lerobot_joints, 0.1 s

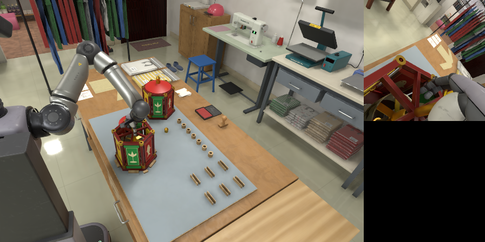R joints 131 24 -86 128 -97 86 17, 173 -425 192, 0 0 -100, 97 24 0, 51, tips 13 7 105, 20 71 105, 6 71 105, -8 34 54. Torso joints 833. Base. Camera -678 -357 931, 73 -27 -63, -31 -95 5
{"j1.pos": 131.3, "j2.pos": 24.1, "j3.pos": -85.7, "j4.pos": 128.2, "j5.pos": -97.4, "j6.pos": 85.9, "j7.pos": 17.4, "grip.pos": 64, "thumb_x.pos": 12.6, "thumb_y.pos": 7.3, "thumb_z.pos": 104.5, "index_x.pos": 20.0, "index_y.pos": 70.8, "index_z.pos": 105.3, "middle_x.pos": 5.5, "middle_y.pos": 71.3, "middle_z.pos": 105.1, "ring_x.pos": -8.1, "ring_y.pos": 33.6, "ring_z.pos": 54.3, "t1.pos": 833.0, "forward.pos": 0.0, "left.pos": 0.0, "turn_left.pos": 0.0}

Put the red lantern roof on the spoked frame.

{"j1.pos": 131.5, "j2.pos": 23.1, "j3.pos": -86.6, "j4.pos": 128.3, "j5.pos": -98.1, "j6.pos": 86.6, "j7.pos": 18.1, "grip.pos": 63, "thumb_x.pos": 12.9, "thumb_y.pos": 7.8, "thumb_z.pos": 104.5, "index_x.pos": 20.0, "index_y.pos": 70.6, "index_z.pos": 105.3, "middle_x.pos": 5.2, "middle_y.pos": 71.3, "middle_z.pos": 105.2, "ring_x.pos": -8.1, "ring_y.pos": 33.4, "ring_z.pos": 55.6, "t1.pos": 833.0, "forward.pos": -0.1, "left.pos": -0.1, "turn_left.pos": 0.0}
